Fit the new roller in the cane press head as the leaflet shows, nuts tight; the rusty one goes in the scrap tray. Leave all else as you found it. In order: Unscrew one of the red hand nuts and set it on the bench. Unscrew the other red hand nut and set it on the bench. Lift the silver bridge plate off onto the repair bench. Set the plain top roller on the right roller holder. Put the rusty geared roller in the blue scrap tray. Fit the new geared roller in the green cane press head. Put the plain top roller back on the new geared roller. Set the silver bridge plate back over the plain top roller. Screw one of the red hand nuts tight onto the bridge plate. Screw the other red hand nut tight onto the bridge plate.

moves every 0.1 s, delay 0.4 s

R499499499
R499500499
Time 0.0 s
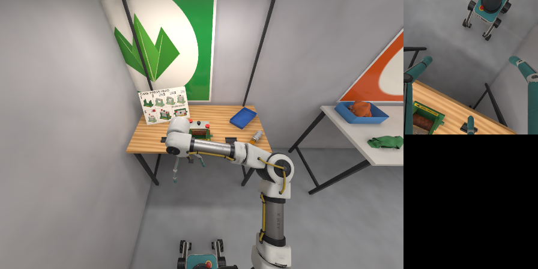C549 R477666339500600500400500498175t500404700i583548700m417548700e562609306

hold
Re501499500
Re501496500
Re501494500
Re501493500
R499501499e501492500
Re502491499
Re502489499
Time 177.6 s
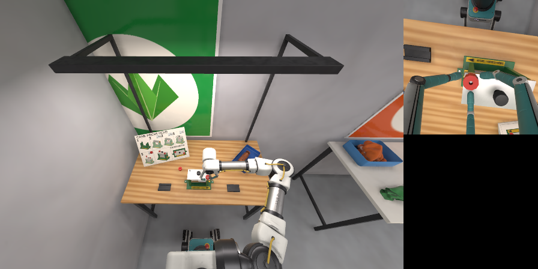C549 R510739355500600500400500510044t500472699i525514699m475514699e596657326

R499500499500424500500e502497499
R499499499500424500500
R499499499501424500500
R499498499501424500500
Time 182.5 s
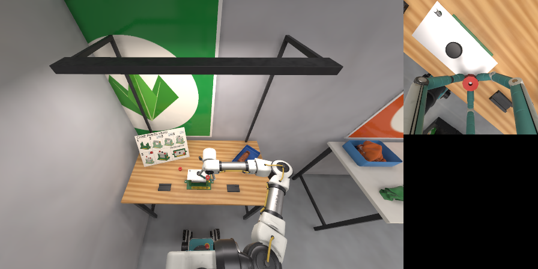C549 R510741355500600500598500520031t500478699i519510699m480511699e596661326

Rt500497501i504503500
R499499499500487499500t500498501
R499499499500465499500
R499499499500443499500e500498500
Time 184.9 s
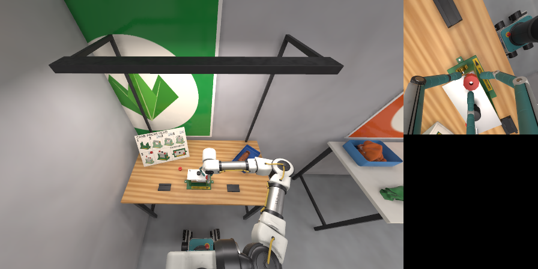C549 R509740355500600500427500431044t500471700i525514699m475514699e596657326

R499498499500424500500
R499499499500424500500e502498499
R499499499500424500500
R499499499500437500500t500506500i496497500m505497500
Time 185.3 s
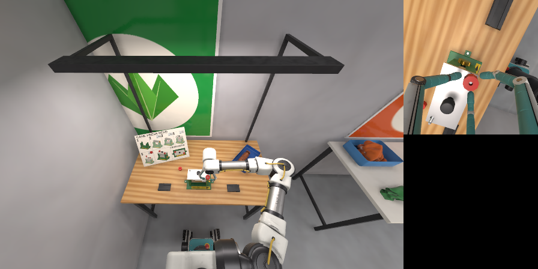C549 R510739355500600500504500400044t500471700i525514699m475514699e596655326

R498499499500458500500t500512500i491495500m510494500
Rt500507500i495497500m505497500
R499499499t500505498i494497498m506497498
R499499499501498500500t500510496i488492495m514493494
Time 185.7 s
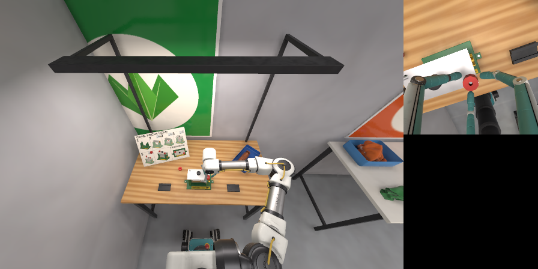C549 R510740355500600500581500441038t500475700i522513699m478513699e596655326

Ri487492495m516492494
hold
R499498499500500500500
R499499499500504500500
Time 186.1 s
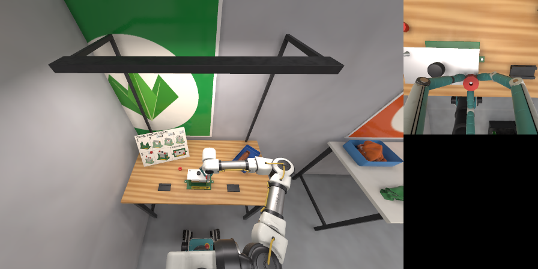C549 R509740355500600500587500451029t500480699i518511699m481510699e596656326

R499499499500524500500
R499499499500547500500e502501499
R499498499500565500500
R499498499500572500500
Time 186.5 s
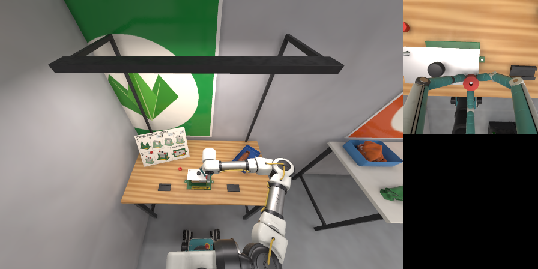C549 R509740355500600500587500450028t500481699i518510698m481510699e596656326

R499499499500575500500i486495496m513491496e502499499
R499499499500575500500
R499499499500576499500
R499499499500576499500
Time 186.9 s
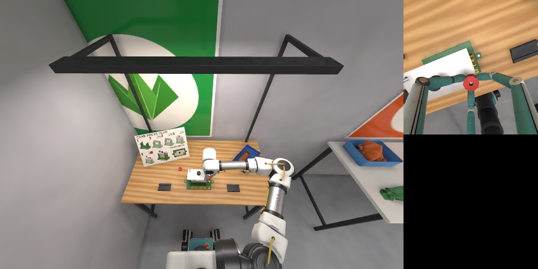C549 R509740355500600500534500406028t500481699i519509699m483511699e596657326

R499499499500576500500
R499499499500576500500e502501499
R499499498500576500500i485495496
R499499499500576500500
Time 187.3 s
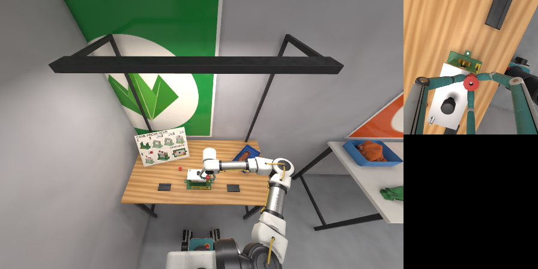C549 R510740355500600500451500413028t500481699i519510699m482511699e596656326

R498499499500576500500
R498499499500576500500
R498499499500576499500t500510497i484495495m513491495e500501500
R498499499500576499500t500509497i485496495
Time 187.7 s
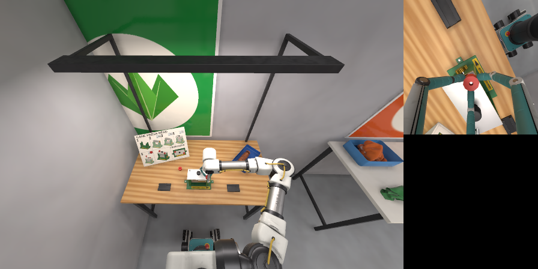C549 R510739355500600500405500470028t500480699i518510699m482510699e596656326

R498499499500576500500
R499499499501576500500t500510497i484495495
R499499499501576500500i486496496m513493495e503503498
R499499499501575500500
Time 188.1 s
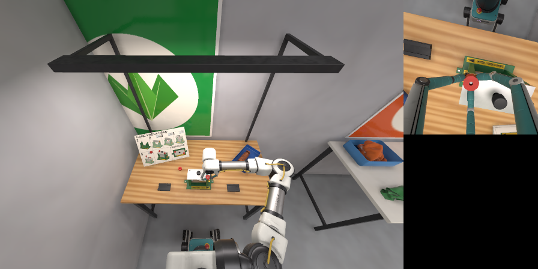C549 R509740355500600500415501552028t500480699i518510699m482510699e595657326

R499499500500575500500e501501499
R499499500500576500500i485495496m515492495
R499499500500576500500i487496496m514492495e502500499
R499499499500576500500i485495496m515492495
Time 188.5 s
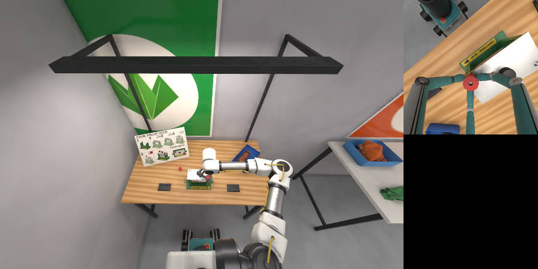C549 R509741355500600500483500599028t500480699i518510698m482510699e596660326

R499498499501576500500t500512496i484494495m517491494
R499498499500572500500t500510497i487495496m514493495
R499499499500553500500t500503499i495498499m505497499
R499499499500531500500t500499500i501500500m499500500
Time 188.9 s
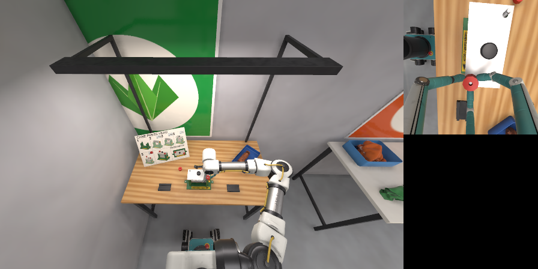C549 R509741355500600500563500578028t500480699i517510698m481510699e596660327

Rt500498500i501501500m499500500
R499499499t500498500i501501500m498500500
Rt500498500i501502500m498501500
Rt500495500i504503500m496502500
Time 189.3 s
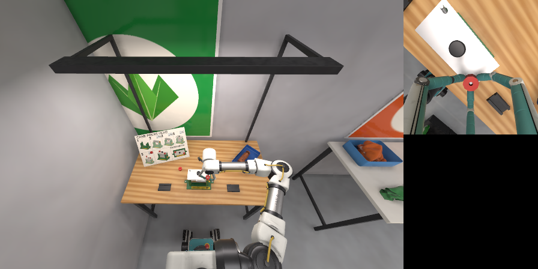C549 R509740355500600500597500523030t500479698i519510699m481511699e596661326

Rt500495501i504503500m496503500
Ri504502500
R499499499500488500500t500498500e502496499
R499499499500465500500t500499500
